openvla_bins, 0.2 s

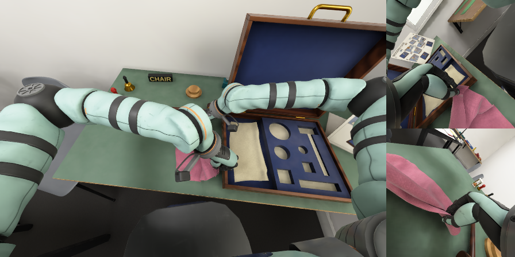R 27 1 531, -3 52 85, -99 -10 3, 0, tips 15 33 105, 18 45 104, 4 43 103. L 78 112 378, -3 52 85, -99 -11 3, 0, tips 14 -31 105, 17 -44 104, 3 -42 102. Base. Head -7 44. Camera 487, 3 -52 -85

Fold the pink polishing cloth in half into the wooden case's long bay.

129 129 129 128 128 128 0 128 128 128 128 128 128 128 128 128 116 133 134 128 128 128 0 128 128 128 128 128 128 128 128 128 128 128 128 128 128
